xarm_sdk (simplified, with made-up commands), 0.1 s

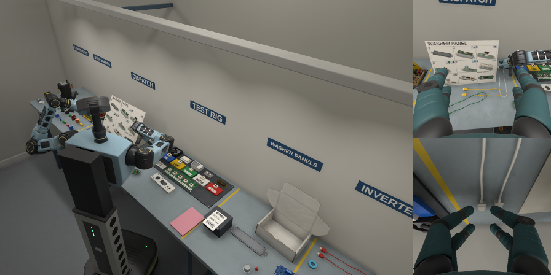R 556 -8 53, 45 -25 -86, 49 87 0, 27, tips 19 -22 131, 19 22 131, -19 22 131, -19 -21 131. L 362 326 375, 76 -43 -50, -47 -88 5, 112, tips 19 66 131, 19 -66 131, -19 -66 131, -19 66 131. Base. Camera -848 -834 1219, 79 23 -57, 31 -95 5
right.set_servo_cartesian([555.7, -7.6, 53.4, -180.0, 31.0, 151.0])
right.set_gripper_position(205)
right.move_thumb(18.6, -21.6, 130.9)
right.move_index(18.6, 21.6, 131.0)
right.move_middle(-18.6, 21.6, 131.0)
right.move_ring(-18.6, -21.4, 131.2)
left.set_servo_cartesian([362.2, 325.6, 374.6, 174.8, -60.0, -23.4])
left.set_gripper_position(850)
left.move_thumb(18.6, 66.1, 131.0)
left.move_index(18.6, -66.1, 131.0)
left.move_middle(-18.6, -66.1, 131.0)
left.move_ring(-18.6, 66.2, 131.0)
base.move(0.0, 0.0, 0.0)

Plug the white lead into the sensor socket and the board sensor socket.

right.set_servo_cartesian([554.6, -9.9, 44.6, -180.2, 33.7, 150.9])
right.set_gripper_position(206)
right.move_thumb(18.6, -21.7, 130.6)
right.move_index(18.6, 21.6, 130.5)
right.move_middle(-18.6, 21.6, 130.5)
right.move_ring(-18.6, -21.3, 130.5)
left.set_servo_cartesian([362.4, 325.8, 374.5, 174.8, -60.0, -23.4])
base.move(-0.2, 0.0, 0.0)
